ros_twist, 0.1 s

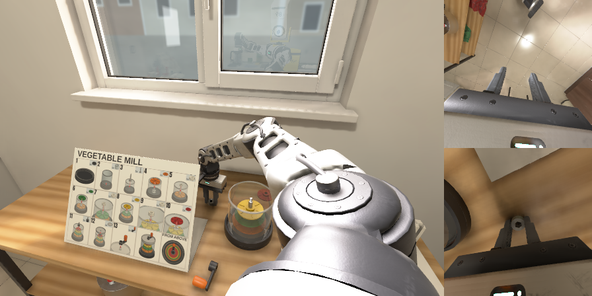R 401 -591 804, 0 0 -100, 100 10 0, 25. L 350 251 1138, 0 0 -100, -50 87 0, 49. Base. Head -62 29. Camera 83 -80 1375, 41 -77 -49, -88 -47 0

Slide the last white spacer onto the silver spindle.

right_twist: {linear: {x: -0.022, y: 0.000, z: 0.090}, angular: {x: 0.00, y: 0.00, z: 0.00}}
right_gripper: {position: 0.001}
left_twist: {linear: {x: 0.000, y: 0.000, z: 0.000}, angular: {x: 0.00, y: 0.00, z: 0.00}}
left_gripper: {position: 0.049}
cmd_vel: {linear: {x: 0.000, y: 0.000}, angular: {z: 0.00}}
head: {pan: 0.00, tilt: 0.00}
